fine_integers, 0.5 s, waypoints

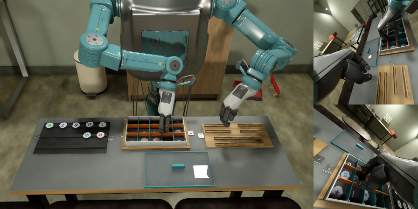R 477 -7 41, 2 -1 -100, 96 -29 2, 32, tips 15 23 124, 24 70 126, 6 71 125. L 528 202 118, 0 0 -100, -64 77 0, 12, tips 13 -33 124, 21 -61 125, 4 -61 125. Base. Camera 1209 -75 784, -75 3 -66, 3 100 1
47690,-704,4140,25102,18572,138,3230,1541,2319,12440,2354,7028,12552,613,7070,12517,52805,20235,11783,10744,-29502,62,1250,1299,-3334,12420,2094,-6099,12517,407,-6067,12514,0,0,0

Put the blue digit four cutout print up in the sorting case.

48819,-19481,5126,21699,22569,250,3255,1549,2298,12441,2331,7029,12592,617,7058,12545,52807,20234,11784,10744,-29503,62,1281,1313,-3342,12392,2104,-6148,12520,432,-6076,12560,-9,9,2
